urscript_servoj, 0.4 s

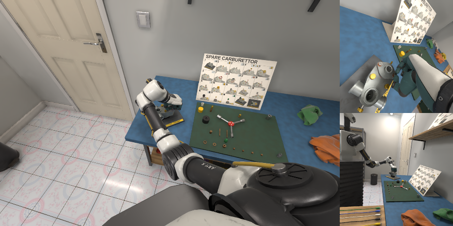R joints 34 -6 68 -42 -98 81, 541 -284 100, 0 0 -100, 8 -100 0, 0, tips 17 36 105, 19 56 107, 7 43 71, -10 40 63, -21 40 57. Torso joints 395. Base. Head -26 49. Camera 68 -37 694, 58 -28 -76, -43 -90 0
servoj([0.5965, -0.1074, 1.1864, -0.7416, -1.7076, 1.4203])
rq_move(255)
set_thumb([0.017, 0.036, 0.105])
set_index([0.019, 0.056, 0.107])
set_middle([0.007, 0.043, 0.071])
set_ring([-0.010, 0.040, 0.063])
set_little([-0.021, 0.040, 0.057])
set_torso([0.395])
set_base([0.000, 0.000, 0.0000])
set_head([-0.4484, 0.8511])

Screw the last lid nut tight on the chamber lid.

servoj([0.8846, -0.0812, 0.6910, -0.5706, -1.9687, 2.1689])
set_thumb([0.018, 0.037, 0.105])
set_index([0.020, 0.054, 0.107])
set_middle([0.007, 0.043, 0.069])
set_ring([-0.010, 0.040, 0.061])
set_little([-0.021, 0.040, 0.055])
set_base([0.000, 0.000, 0.0004])
set_head([-0.4463, 0.8507])
